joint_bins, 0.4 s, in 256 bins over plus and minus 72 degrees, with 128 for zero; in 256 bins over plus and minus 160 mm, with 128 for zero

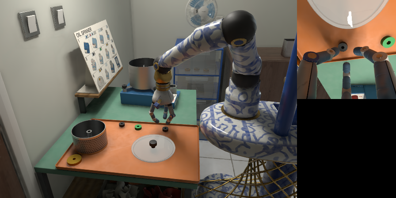R joints -76 47 -79 130 59 57 -2, 389 76 61, 0 -1 -100, 78 -62 1, 36, tips 0 -26 147, 22 13 147, -23 13 146. Torso joints 451. Base. Camera 280 945 594, 17 -88 -44, -98 -18 -4

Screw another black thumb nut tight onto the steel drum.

126 128 129 131 130 126 127 65 128 128 128 128 128 128 128 128 128 128 128 128 128
